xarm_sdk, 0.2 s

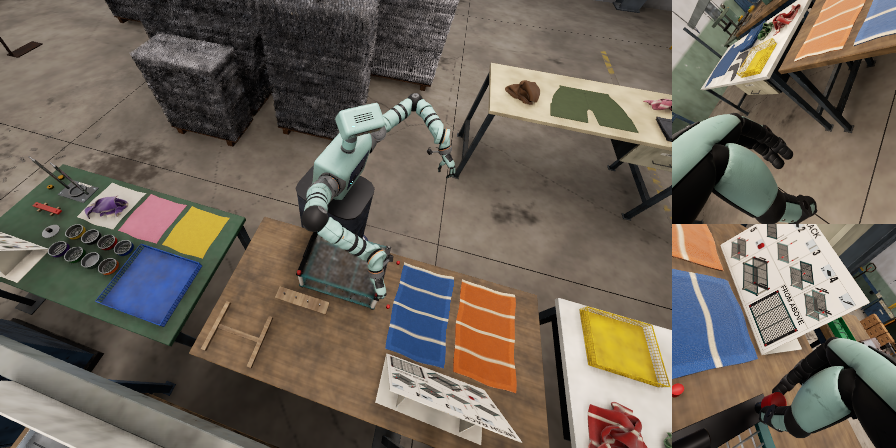R 457 -459 996, 0 0 -100, 69 -73 1, 5, tips 13 26 105, 13 51 105, 6 38 52. L 473 293 1051, 0 0 -100, -96 28 0, 40, tips 13 -13 105, 18 -66 105, 4 -65 105. Base. Camera 462 -874 2125, -25 47 -85, 86 51 2
right.set_servo_cartesian([457.0, -458.7, 995.8, 179.7, -0.1, 43.3])
right.set_gripper_position(58)
right.move_thumb(12.9, 26.2, 104.6)
right.move_index(13.0, 50.8, 105.4)
right.move_middle(5.7, 37.8, 52.4)
left.set_servo_cartesian([473.0, 293.2, 1050.6, 179.9, -0.1, -106.2])
left.set_gripper_position(422)
left.move_thumb(12.7, -13.0, 104.7)
left.move_index(17.7, -65.8, 105.4)
left.move_middle(3.9, -65.5, 105.1)
base.move(0.0, 0.0, 0.0)

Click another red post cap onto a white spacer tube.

right.set_servo_cartesian([457.7, -459.5, 994.2, 179.7, -0.1, 43.3])
right.set_gripper_position(0)
right.move_thumb(13.8, 37.4, 101.5)
right.move_index(14.6, 39.3, 101.5)
right.move_middle(5.7, 37.8, 52.3)
left.set_servo_cartesian([473.1, 292.8, 1050.7, 179.9, -0.1, -106.2])
left.set_gripper_position(427)
left.move_thumb(12.8, -12.5, 104.8)
left.move_index(17.7, -65.9, 105.4)
left.move_middle(3.9, -65.4, 105.2)
